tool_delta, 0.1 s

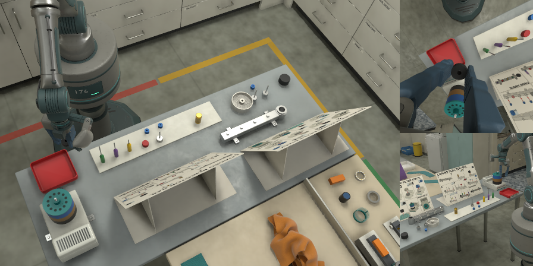R -325 1237 657, 0 100 0, 98 0 -20, 28. Base. Camera 1444, 8 86 50, 100 -9 0

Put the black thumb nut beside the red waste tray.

R518499524500500534472
